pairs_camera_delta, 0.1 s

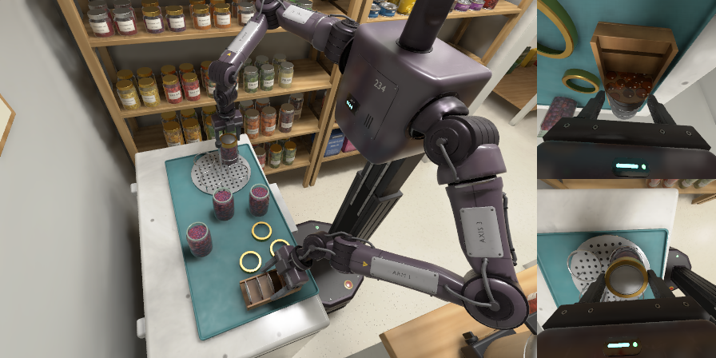R -164 -161 1092, -7 63 77, 91 -28 31, 74. L 4 312 809, -63 65 43, 36 73 -58, 76. Base. Camera 1729, 7 -64 -77

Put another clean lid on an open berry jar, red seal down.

R: position x=+0 y=+1 z=+1 rotation rx=-0.1 ry=+0.1 rz=-0.1 grip=+13 | L: position x=+0 y=+1 z=+1 rotation rx=+0.0 ry=-0.3 rz=-0.4 grip=-17 | base forward=+0 left=+0 turn_left=+0.0
